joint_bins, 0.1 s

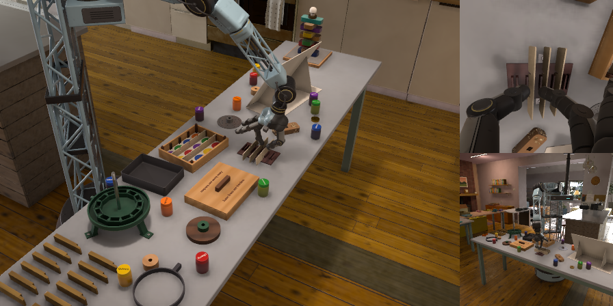R joints 43 88 22 63 -29 48 -154, 680 -351 77, -18 16 -97, -72 65 24, 13, tips 0 -23 175, 30 119 162, 0 13 176, -30 123 158. Torso joints 861. Base. Camera 184 -1881 1194, 18 79 -59, 98 -21 1

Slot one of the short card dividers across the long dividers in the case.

128 128 128 128 128 128 128 26 128 128 128 128 128 128 128 125 127 128 128 128 128 128 128 128
